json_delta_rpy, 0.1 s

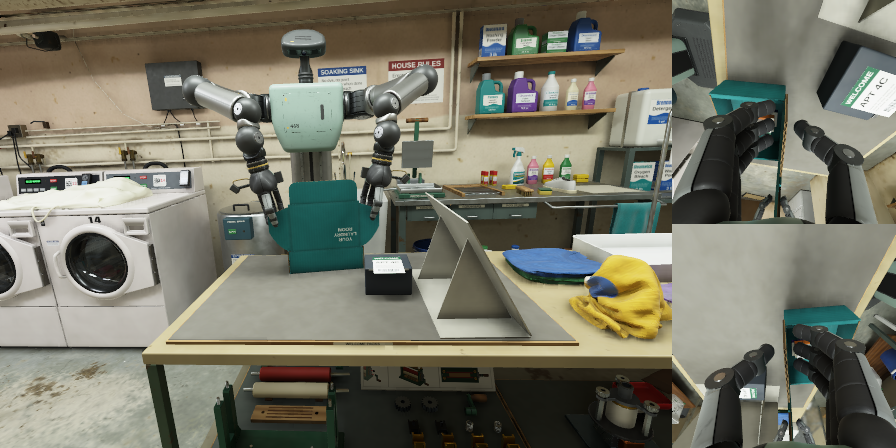R 619 -102 1006, -2 21 -98, -100 -6 1, 22, tips 0 -21 145, 23 19 146, 0 19 146, -23 18 147. L 601 187 1008, -1 -20 -98, 100 6 -2, 22, tips 0 21 145, 23 -19 146, 0 -19 147, -23 -19 146. Base. Camera 1586 33 1222, -97 4 -24, 6 100 -4

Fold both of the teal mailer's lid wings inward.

{"right": {"position": {"x": -0.5, "y": 0.0, "z": 0.3}, "grip": 0.10, "thumb": {"thumb_x": 0.0, "thumb_y": 2.3, "thumb_z": 0.0}, "index": {"index_x": 0.0, "index_y": -1.9, "index_z": 0.0}, "middle": {"middle_x": 0.0, "middle_y": -2.2, "middle_z": 0.0}, "ring": {"ring_x": 0.0, "ring_y": -2.6, "ring_z": 0.0}}, "left": {"position": {"x": -0.5, "y": 0.0, "z": 0.3}, "grip": 0.10, "thumb": {"thumb_x": 0.0, "thumb_y": -2.0, "thumb_z": 0.0}, "index": {"index_x": 0.0, "index_y": 2.2, "index_z": 0.0}, "middle": {"middle_x": 0.0, "middle_y": 2.2, "middle_z": 0.0}, "ring": {"ring_x": 0.0, "ring_y": 1.8, "ring_z": 0.0}}}
